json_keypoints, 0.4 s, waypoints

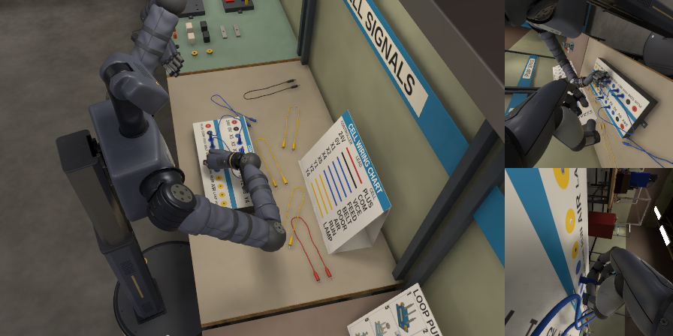R 317 152 63, 15 79 -60, -98 22 4, 0, tips 14 36 105, 18 56 109, 7 45 63, -11 43 56, -22 42 51. L 299 420 291, 51 -25 -82, 40 91 -3, 14, tips 18 -27 106, 17 -67 108, 7 -44 74, -10 -41 66, -21 -39 59. Base. Camera -10 -879 1385, 26 55 -79, 91 -42 1
{"right": {"points": [298.8, 57.4, 134.6, 326.8, 149.7, 62.6, 307.3, 154.0, 63.3], "thumb": [13.9, 36.2, 105.0], "index": [18.4, 56.4, 108.6], "middle": [6.7, 44.8, 62.7], "ring": [-10.6, 43.3, 55.6], "little": [-22.2, 42.0, 50.9]}, "left": {"points": [237.7, 449.8, 389.8, 305.3, 435.0, 290.4, 291.8, 404.3, 291.4], "thumb": [17.6, -26.8, 106.5], "index": [17.3, -66.9, 107.8], "middle": [6.6, -43.9, 74.2], "ring": [-9.8, -40.7, 66.0], "little": [-20.9, -39.5, 59.4]}, "base": [0.0, 0.0, 0.000]}

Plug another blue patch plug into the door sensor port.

{"right": {"points": [298.7, 57.3, 134.8, 326.8, 149.6, 62.8, 307.2, 154.0, 63.6], "thumb": [14.0, 35.1, 105.2], "index": [18.4, 57.3, 108.7], "middle": [6.7, 44.8, 62.6], "ring": [-10.3, 43.0, 55.8], "little": [-21.6, 41.3, 50.9]}, "left": {"points": [238.8, 450.4, 389.6, 306.4, 435.5, 290.1, 292.9, 404.9, 291.2], "thumb": [17.9, -26.4, 106.8], "index": [17.0, -66.7, 107.8], "middle": [6.6, -43.2, 73.6], "ring": [-9.9, -41.0, 66.1], "little": [-21.1, -39.5, 59.3]}}
